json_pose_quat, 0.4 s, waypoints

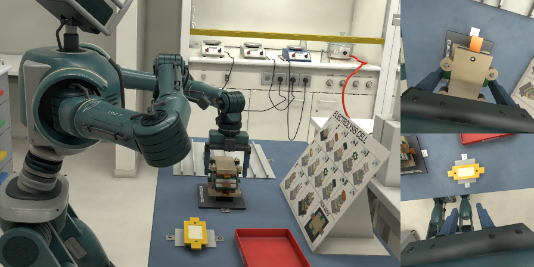R 256 -202 216, -1 0 -100, 0 -100 0, 42. L 461 29 83, -1 1 -100, 99 -12 -1, 101. Base. Camera 128 -1343 619, 17 94 -29, 99 -16 5
{"right": {"position": [0.256, -0.202, 0.216], "rotation": [0.002, 1.000, 0.000, -0.004], "gripper": 0.042}, "left": {"position": [0.461, 0.029, 0.083], "rotation": [0.007, -0.749, -0.662, 0.002], "gripper": 0.101}, "base": [0.000, 0.000, 0.000]}

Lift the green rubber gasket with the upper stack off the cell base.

{"left": {"position": [0.462, 0.028, 0.086], "rotation": [0.003, -0.750, -0.661, -0.001], "gripper": 0.085}}
